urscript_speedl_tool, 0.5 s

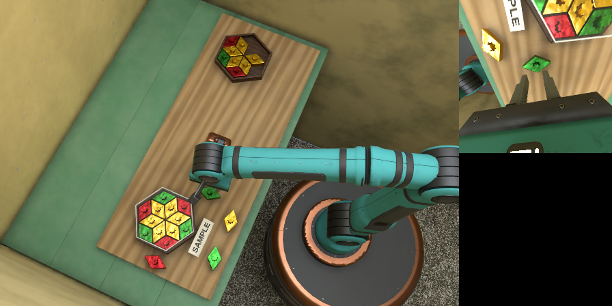R -29 1317 373, 0 100 1, -96 0 29, 30. Camera 1403, 2 94 34, 100 -2 0

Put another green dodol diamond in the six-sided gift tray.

speedl(in_tool([0.001, -0.001, 0.007, 0.00, 0.00, 0.00]), a=5)
rq_move(187)
